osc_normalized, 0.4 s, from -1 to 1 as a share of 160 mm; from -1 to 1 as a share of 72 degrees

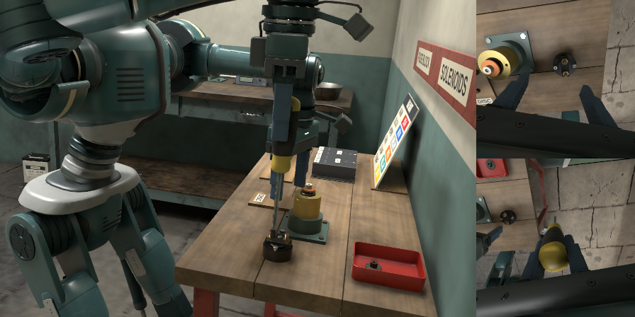R 500 -216 292, 0 1 -100, 33 -94 -1, 29. L 449 -8 134, -1 1 -100, -15 -99 -1, 78. Base. Camera 705 -766 428, -41 86 -30, 89 45 6

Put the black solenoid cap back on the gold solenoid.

[0.000, 0.000, 0.000, 0.000, 0.000, 0.000, 1.00, -0.007, -0.096, -0.247, -0.001, 0.000, -0.040, -0.42, 0.000, 0.000, 0.000]
